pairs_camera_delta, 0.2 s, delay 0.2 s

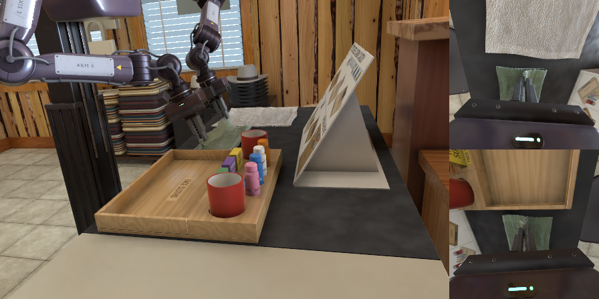R -62 -34 988, 43 88 20, -86 34 38, 4. L 0 -113 1203, 43 88 20, 86 -34 -38, 4. Base. Camera 341, -9 -94 -33

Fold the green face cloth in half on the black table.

R: position x=-11 y=+18 z=+10 rotation rx=-1.0 ry=+1.1 rz=-3.0 grip=-4 | L: position x=-11 y=+17 z=+11 rotation rx=-0.9 ry=+1.2 rz=-3.3 grip=-4 | base forward=+0 left=+0 turn_left=+0.0
